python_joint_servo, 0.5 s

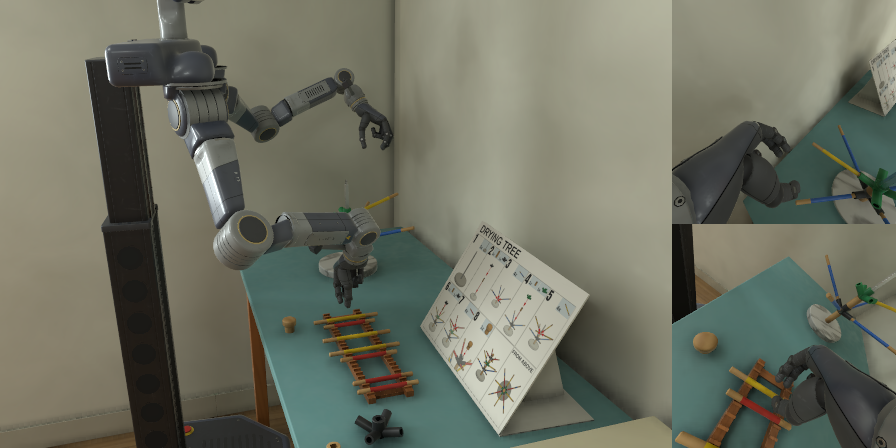R joints 64 43 -98 82 74 -69 -77, 391 -167 69, 1 -10 -99, -9 99 -10, 18, tips 15 30 124, 24 63 125, 6 64 125, -10 40 66, -21 39 60. L joints 52 67 -46 60 79 -86 -16, 583 342 349, -16 -36 -92, -94 33 3, 43, tips 15 -18 125, 24 -76 125, 6 -76 125, -10 -40 66, -21 -39 60. Torso joints 691. Base. Camera 158 -1484 718, 15 94 -32, 99 -17 -3
right.servo_j([1.118, 0.742, -1.712, 1.434, 1.291, -1.208, -1.348])
right.gripper.move(0.018)
right.move_thumb(0.015, 0.030, 0.124)
right.move_index(0.024, 0.063, 0.125)
right.move_middle(0.006, 0.064, 0.125)
right.move_ring(-0.010, 0.040, 0.066)
right.move_little(-0.021, 0.039, 0.060)
left.servo_j([0.905, 1.165, -0.803, 1.045, 1.373, -1.509, -0.282])
left.gripper.move(0.043)
left.move_thumb(0.015, -0.018, 0.125)
left.move_index(0.024, -0.076, 0.125)
left.move_middle(0.006, -0.076, 0.125)
left.move_ring(-0.010, -0.040, 0.066)
left.move_little(-0.021, -0.039, 0.060)
torso.move(0.691)
base.move(0.000, 0.000, 0.000)

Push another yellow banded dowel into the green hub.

right.servo_j([1.083, 0.701, -1.732, 1.310, 1.297, -1.132, -1.432])
right.move_ring(-0.010, 0.041, 0.066)
right.move_little(-0.021, 0.039, 0.059)
left.move_little(-0.021, -0.039, 0.059)
